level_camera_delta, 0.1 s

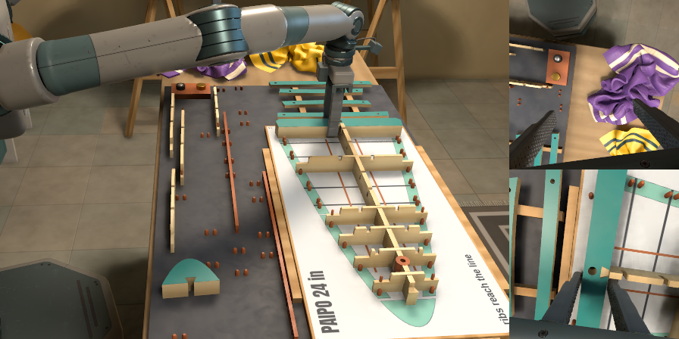R 210 693 1224, 0 100 -1, 10 -1 -100, 45. L -106 514 1565, 0 100 0, -38 0 92, 128. Base. Camera 1620, 2 56 83, 100 -4 0

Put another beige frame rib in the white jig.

R499487500500499500500 L500500500500500500500 B500500500
